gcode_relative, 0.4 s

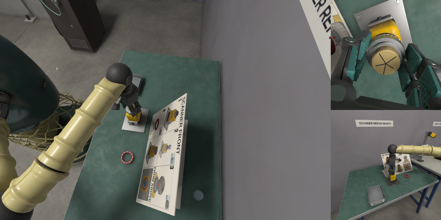R 687 -242 142, 0 0 -100, -63 78 0, 53. Camera 792 -606 813, 7 44 -89, 99 -12 2

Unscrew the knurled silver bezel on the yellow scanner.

G91 G1 X-0.5 Y0.7 Z0.1 A0.1 B-0.1 C-0.2 S66.1
